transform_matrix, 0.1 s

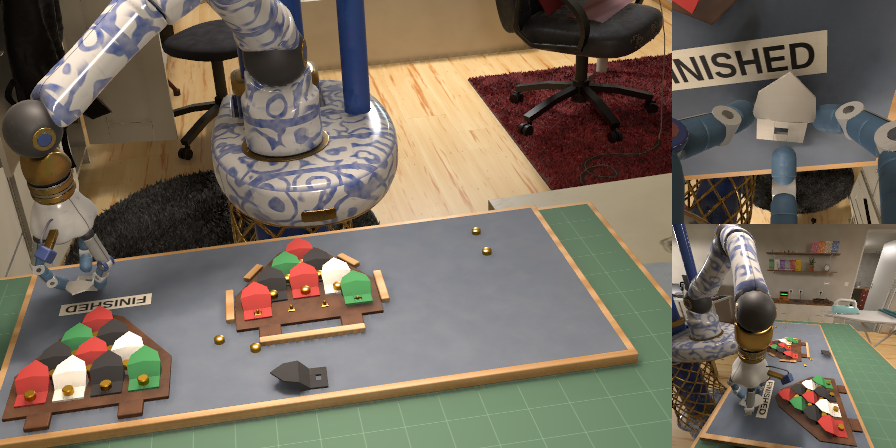R 408 -325 46, -17 2 -99, -60 -79 9, 36, tips 0 -30 147, 23 17 146, -16 9 143. Base. Camera 1541 -43 707, -87 7 -49, 12 99 -8
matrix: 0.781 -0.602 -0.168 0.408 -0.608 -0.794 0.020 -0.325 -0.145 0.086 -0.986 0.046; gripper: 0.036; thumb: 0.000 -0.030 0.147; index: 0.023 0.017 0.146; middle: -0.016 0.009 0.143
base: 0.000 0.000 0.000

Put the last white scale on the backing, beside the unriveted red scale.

matrix: 0.866 -0.470 -0.171 0.414 -0.475 -0.880 0.013 -0.311 -0.156 0.070 -0.985 0.067; thumb: 0.000 -0.026 0.146; index: 0.024 0.010 0.145; middle: -0.023 0.013 0.146
